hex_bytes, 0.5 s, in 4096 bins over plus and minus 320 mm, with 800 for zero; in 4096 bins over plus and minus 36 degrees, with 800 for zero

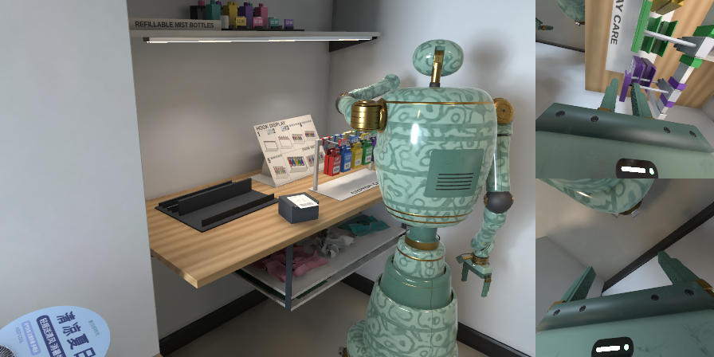R 899 1032 1568, 0 100 0, -27 0 96, 110. L 561 434 1972, -3 100 2, -69 -3 73, 24. Base. Camera 1500, 0 33 94, 100 -1 0

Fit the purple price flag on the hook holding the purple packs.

8008008008008008000007FD77A697800800800C91800800800
